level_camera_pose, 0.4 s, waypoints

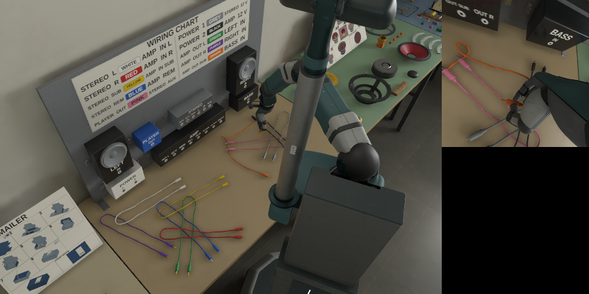R 188 1270 1151, 9 82 -57, -14 58 80, 1, tips 17 35 106, 18 56 108, 6 45 62. Base. Camera 1326, 0 77 64, 100 0 0
R547818538509582443486558580001t500500500i500500500m500500500 B500500500

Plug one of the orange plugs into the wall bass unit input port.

R547817548479589459517545588000t501510495i502490494m500499501
